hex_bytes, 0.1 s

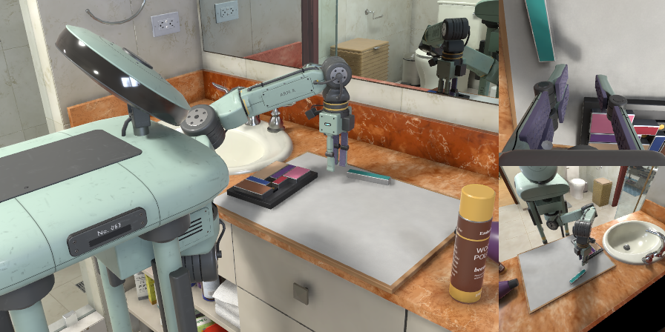R 195 604 1313, 0 100 0, -59 0 -81, 33. Base. Camera 673, -2 42 91, 100 6 0

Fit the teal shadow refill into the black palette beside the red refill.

8E177A80E8058087DEBA2800800800
